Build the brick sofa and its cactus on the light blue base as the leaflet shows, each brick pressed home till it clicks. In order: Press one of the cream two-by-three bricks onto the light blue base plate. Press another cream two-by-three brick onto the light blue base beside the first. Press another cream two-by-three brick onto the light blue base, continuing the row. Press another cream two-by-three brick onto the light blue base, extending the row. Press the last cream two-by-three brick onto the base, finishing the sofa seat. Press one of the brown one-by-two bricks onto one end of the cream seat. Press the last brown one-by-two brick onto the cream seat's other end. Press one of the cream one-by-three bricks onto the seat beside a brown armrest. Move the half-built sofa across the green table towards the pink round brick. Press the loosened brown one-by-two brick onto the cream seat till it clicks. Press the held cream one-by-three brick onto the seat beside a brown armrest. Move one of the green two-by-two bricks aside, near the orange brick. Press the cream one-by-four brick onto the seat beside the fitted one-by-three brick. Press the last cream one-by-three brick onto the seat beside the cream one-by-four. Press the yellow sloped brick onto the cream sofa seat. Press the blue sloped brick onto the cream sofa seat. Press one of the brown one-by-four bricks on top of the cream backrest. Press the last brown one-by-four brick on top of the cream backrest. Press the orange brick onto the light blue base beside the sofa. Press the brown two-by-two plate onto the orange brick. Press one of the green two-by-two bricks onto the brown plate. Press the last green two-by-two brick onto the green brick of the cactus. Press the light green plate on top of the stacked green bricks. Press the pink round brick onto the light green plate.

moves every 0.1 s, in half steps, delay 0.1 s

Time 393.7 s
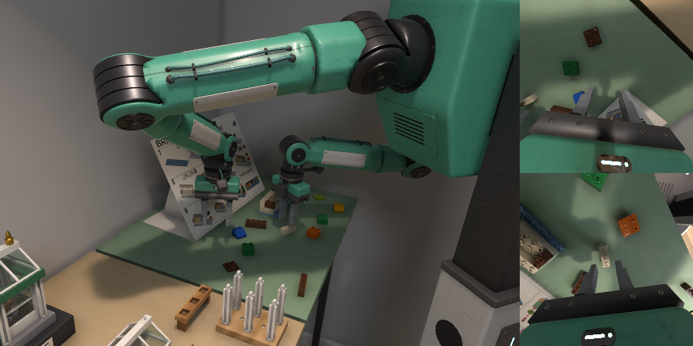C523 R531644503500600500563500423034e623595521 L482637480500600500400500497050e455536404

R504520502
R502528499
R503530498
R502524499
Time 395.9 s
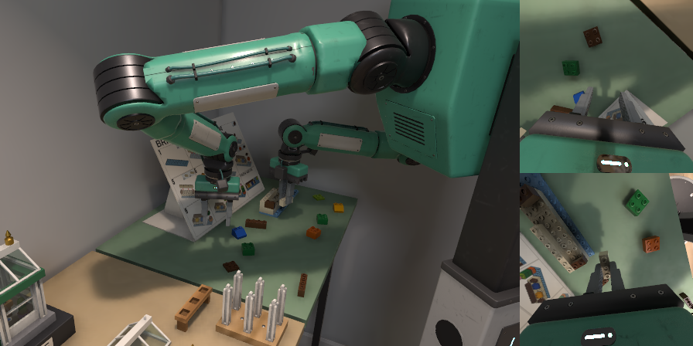C523 R530637523500600499576500435014e623587532 L482637480500600500400500497050e455536404

R487498636501468502500
R488500626501470502500
R491504599501474502500
R495506567502482499500
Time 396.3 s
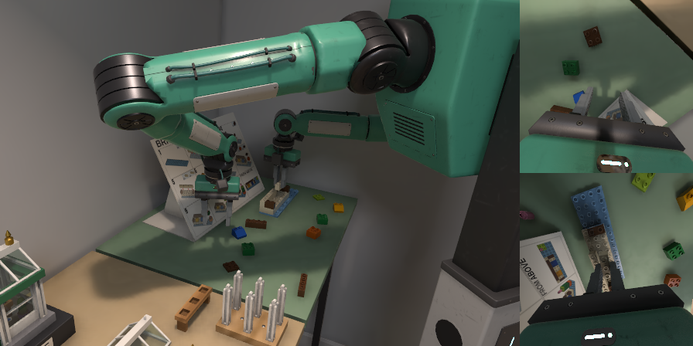C523 R526637552500600499589500455014e619576541 L482637480500600500400500497050e455536404

R500504532
R501498509501498502500
R503498498
hold
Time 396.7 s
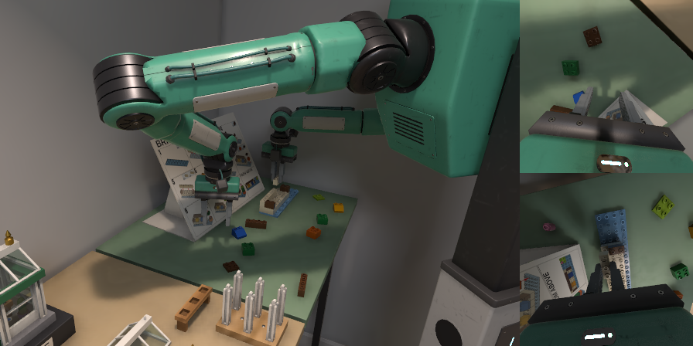C523 R525638562500600500593500462014e617572542 L482637480500600500400500497050e455536404

hold
hold
R501510502
R501522504
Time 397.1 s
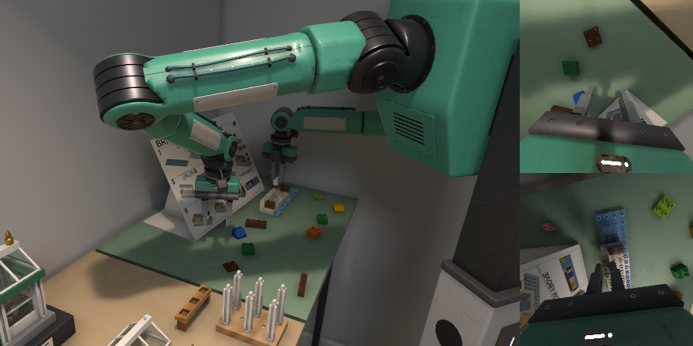C523 R525638562500600500592500462014e617572542 L482637480500600500400500497050e455536404

R502528499501500502500
R504526495
R505518494
R505510497
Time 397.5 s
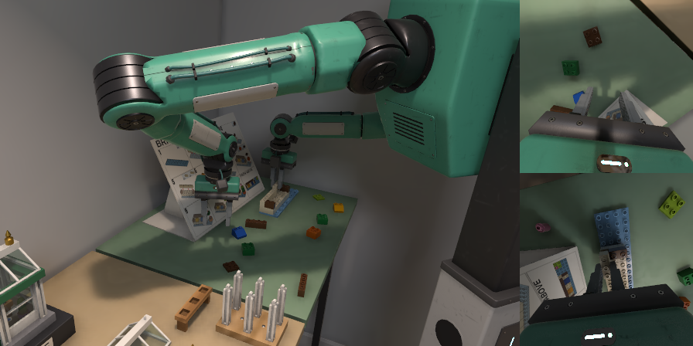C523 R525644561499600500592501462014e616574541 L482637480500600500400500497050e455536404

R505504497
R505504497
hold
hold
R503510498
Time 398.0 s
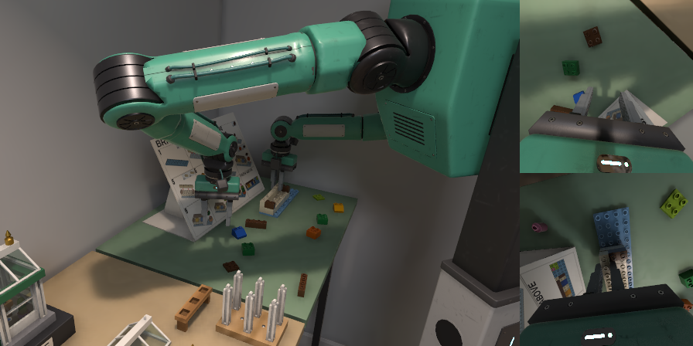C523 R526645561499600500593501462014e616575540 L482637480500600500400500497050e455536404

R503518498
R503518498
R503516498
R503510498
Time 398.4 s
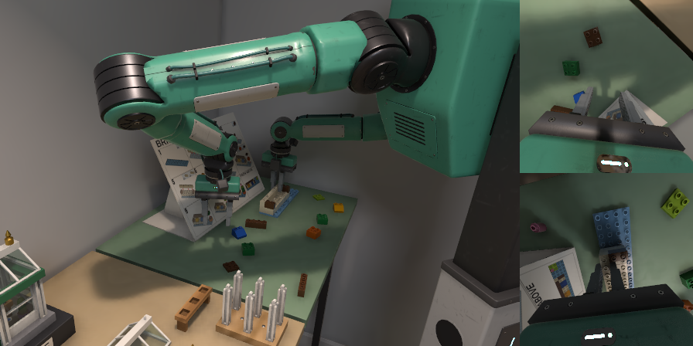C523 R526646561499600501593501462014e616574539 L483637480500600500400500497050e455536404

R503502498
R502500499
hold
R503500498 L503496498
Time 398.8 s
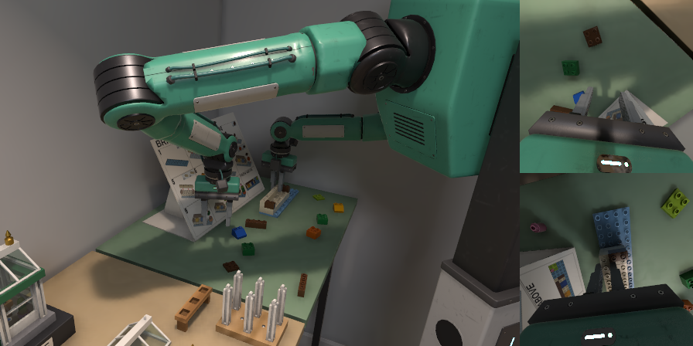C523 R525646561499600500592501462014e616575540 L482637480500600500400500497050e455536404

hold
hold
Re492504491
Re491514480
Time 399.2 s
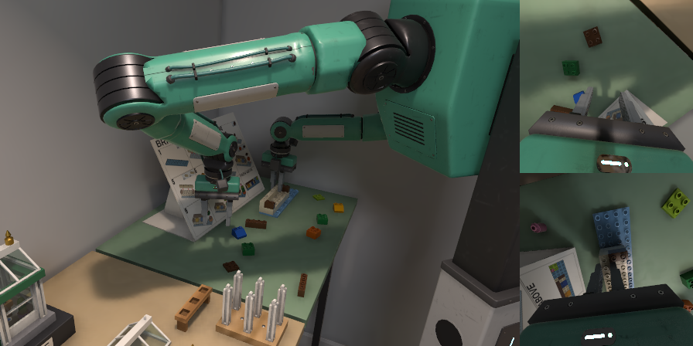C523 R525646561499600500592501462014e616575540 L482637480500600500400500497050e455536404

R502500496e488522469
Re486524466
hold
Re490506485
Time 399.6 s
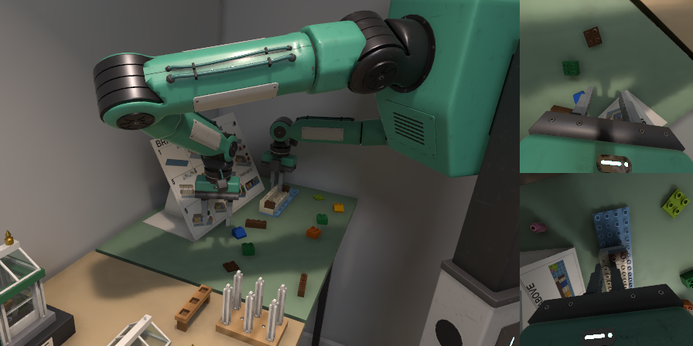C523 R525646561499600500592501462014e615579535 L482637480500600500400500497050e455536404

hold
hold
hold
R503500498500500500510
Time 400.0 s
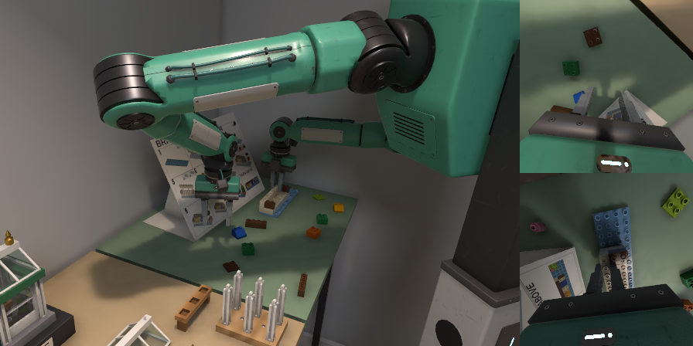C523 R525646561499600500592501462014e615580533 L482637480500600500400500497050e455536404

R503500498500500500507
hold
hold
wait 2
R502476499
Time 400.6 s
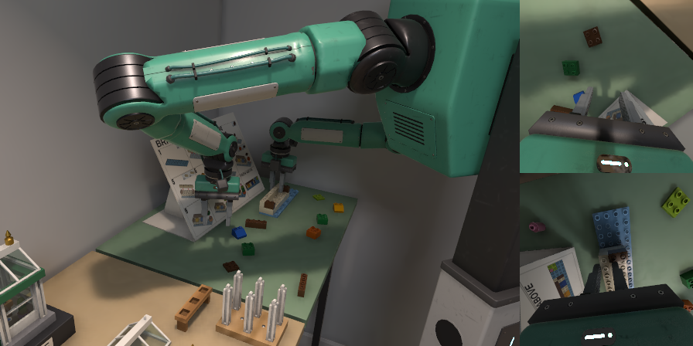C523 R525646561499600500592501462021e615580533 L482637480500600500400500497050e455536404

R510454498500504500528 L506498501500502500500
R544444489500520500500 L524498513500518500500
R583454479500540500500 L547498528501540502500
R616472470500558500500 L578498553501570502500
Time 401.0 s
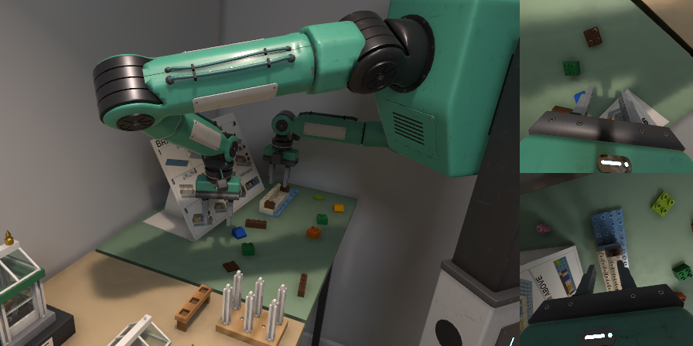C523 R528639560499600500590501457049e620582535 L484637481500600500400500502050e455537405

R634488465499568498500 L602498570501594502500e507572583
R640498463499570498500 L615498578500606500500e512576604
R640500463499572498500 L618498579500612500500e520574616
R637502463499572498500 L618500579501612502500e530570623
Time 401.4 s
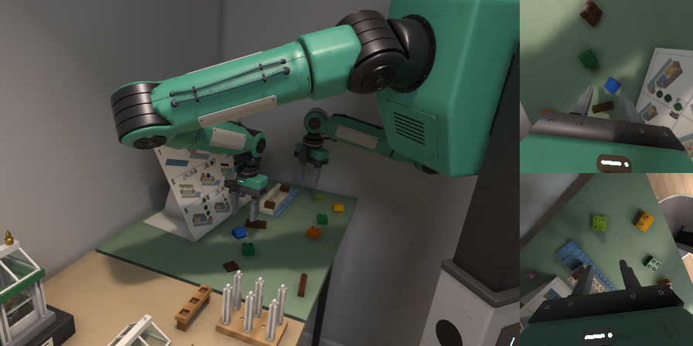C523 R554635554499600501562501421049e644596532 L503637495500600501420500560050e457551421

R639500462499572498500 L621498579501612502500e538560632
R642500462499572498500 L622498581501612502500e546548639
R643500461499572498500 L622500581500612500500e555536642
R640500463499570498500 L621500579500610500500e563524639
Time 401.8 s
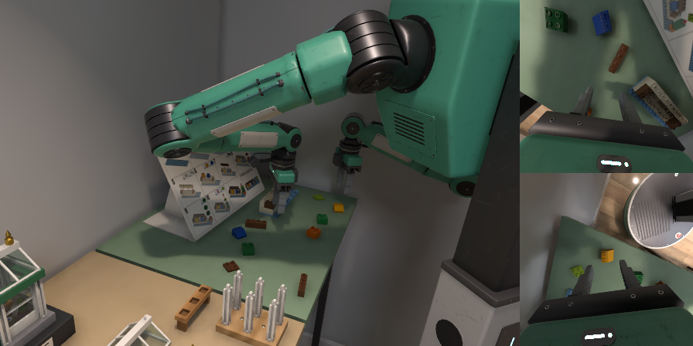C523 R583635546499600500514501401049e669607519 L528638512500600500489500599050e464563448

R637500463498570497500 L621498579500612500500e572512638
R635502462498570497500e591510403 L618502579500612500500e579502635
R627504465500566497500e584504400 L618508579502612499500
R600508472500552497500 L614516576502606499500
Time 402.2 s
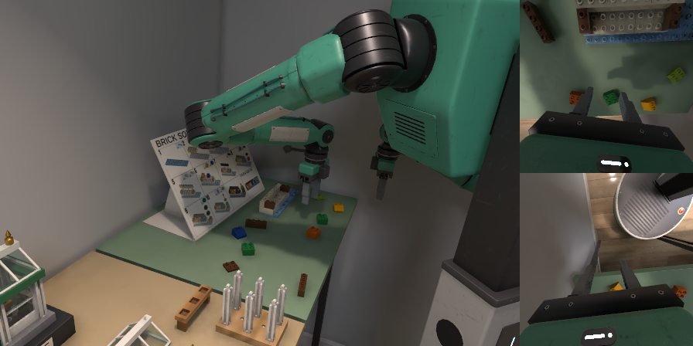C523 R612635539499600500464499407049e690611499 L554638529500600499566501576050e479566477

R571508480500536497500 L609522573502602499500
R535506490500518500500 L585524555502580499500
R512502496500506500500 L555520537502554499500
L527512518502528499500
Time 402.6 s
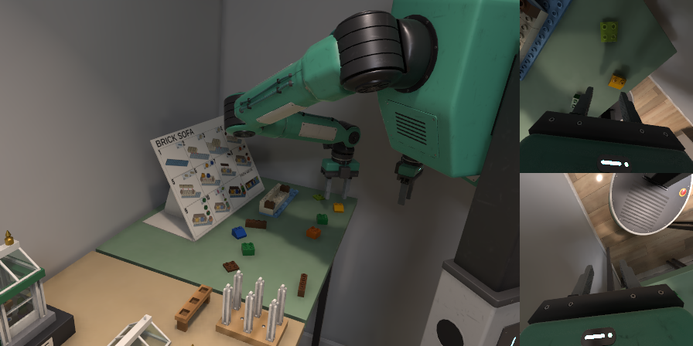C523 R627636536499600500440499420049e701610487 L576643544500600499599500515050e498565498

hold
hold
hold
hold
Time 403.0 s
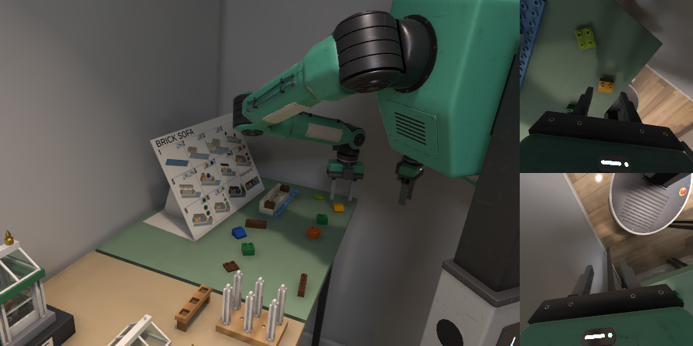C523 R627636536500600500439500420049e701610486 L579644547500600500600500503050e502565501

hold
R498500497 L498498497
R496500498 L495498496
hold
hold
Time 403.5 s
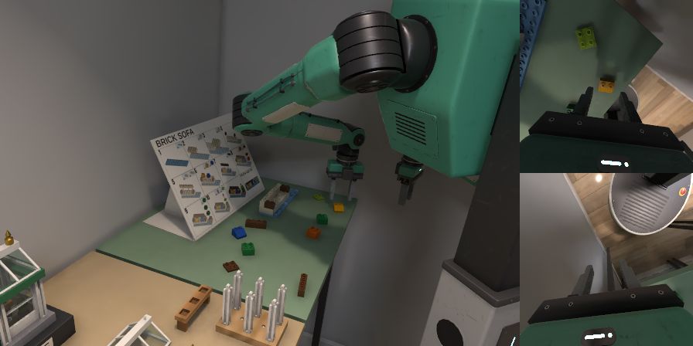C523 R627637536500600500440500420049e701610486 L579644547500600500600500503050e501565501

hold
R500498497 L500512497
L502524499
L500534497
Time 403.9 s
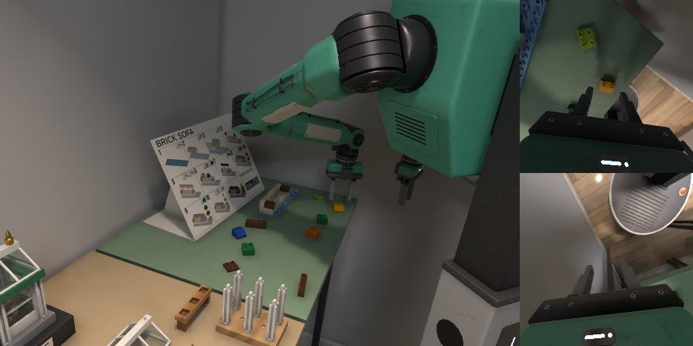C523 R627637536500600500440500420049e701610486 L578645547500600500600500503050e501566500

L499534498
L500528497
L499516498
L500506497
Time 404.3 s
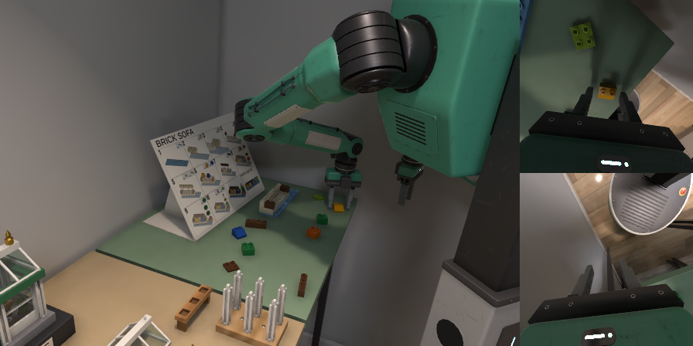C523 R627637536500600500440500420049e701610486 L579652547500600500600500503050e503569500

hold
hold
L499498498500500500471
hold
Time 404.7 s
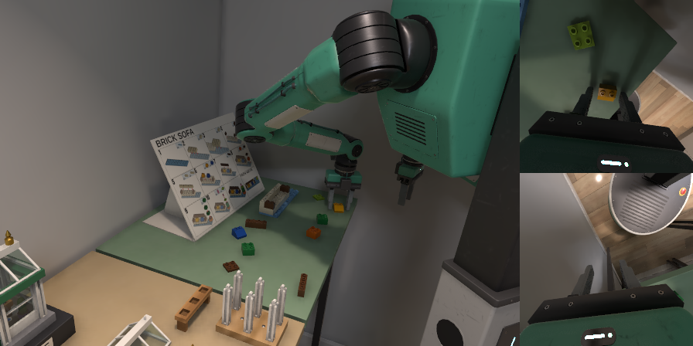C523 R627637535500600500440500420049e701610486 L579653547500600500600500503050e504569499

hold
hold
hold
hold
L499476498
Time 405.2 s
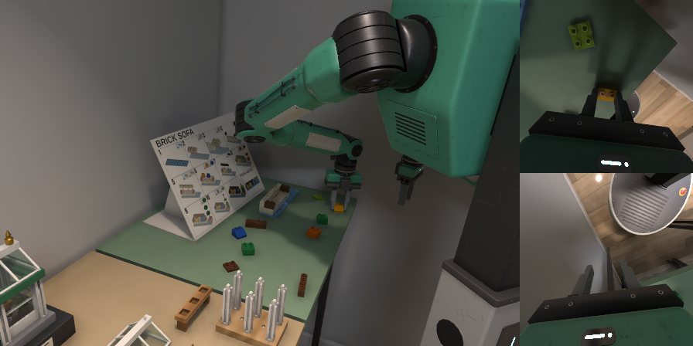C523 R627637535500600500440500420049e701610486 L579653547500600500600500503031e504569499

L493452497500496500500
L471428493500482500500
L442422490500466500500
L405444486500444500500
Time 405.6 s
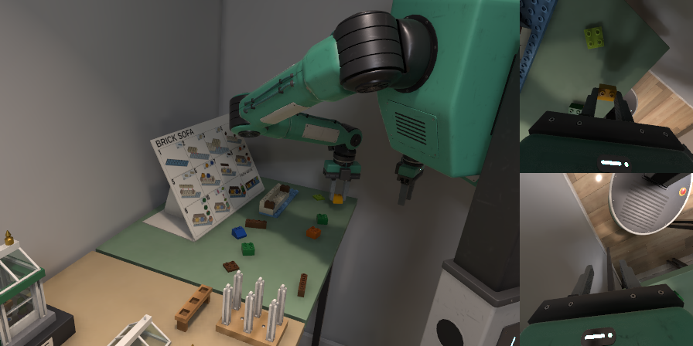C523 R627637536500600500440499420049e701610486 L575642546500600500599500511031e500566499

R498498497 L376474484500428500500
L365496482499420498500
L362498484498418501500
L367500483498420501500e433486422
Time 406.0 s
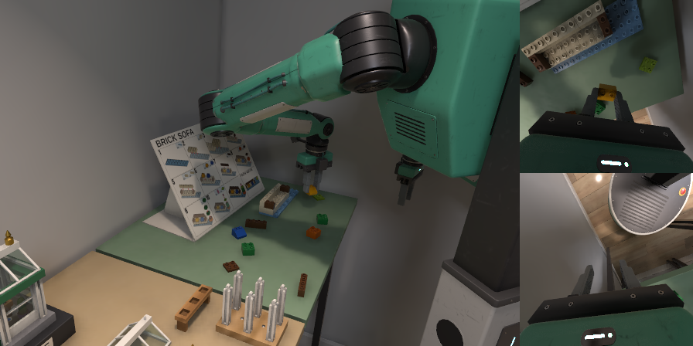C523 R627637535500600500440500420049e701610486 L549637543501600500580499560031e483563486

L379502484500426500500e445486428
L406506487500442500500
L434508490498460501500
L468504496501480502500
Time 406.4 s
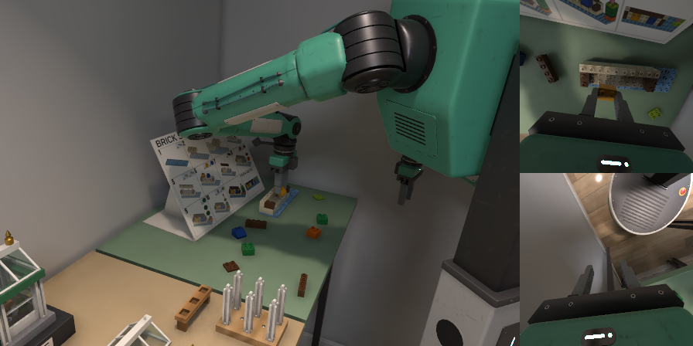C523 R627636535500600500439500420049e701610486 L526638540501600500544500590031e471560470

hold
hold
hold
hold
